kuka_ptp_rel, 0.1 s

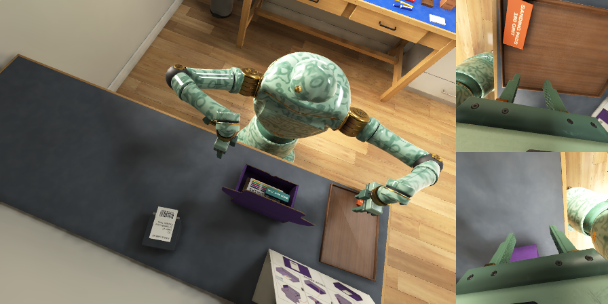R joints 140 56 -91 121 157 -123 20, 470 -230 921, 0 2 -100, -100 1 0, 70. L joints 134 75 -89 119 156 -135 3, 469 357 898, 1 -1 -100, 100 -5 1, 48. Torso joints 102. Base. Camera 848 -160 1780, -39 -5 -92, -36 93 10

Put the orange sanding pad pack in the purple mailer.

L: PTP_REL {A1 -1.22, A2 3.35, A3 0.28, A4 -0.46, A5 -1.14, A6 -1.00, A7 -4.08}
L: GRIP(52.7)
